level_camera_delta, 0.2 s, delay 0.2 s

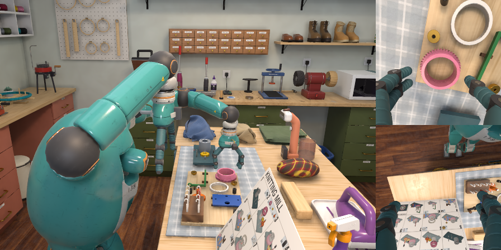R -59 321 741, 1 100 0, 9 0 100, 126, tips 0 -75 146, 12 74 147, -12 74 147. L 182 578 1230, 0 100 0, -99 0 -13, 89, tips 0 54 145, 12 -53 147, -12 -52 146. Base. Camera 1540, 0 30 95, 100 -1 0

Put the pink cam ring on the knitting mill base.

R500501500500500500500 L498504500500500500501t500500500i500500500m500500500 B500500500
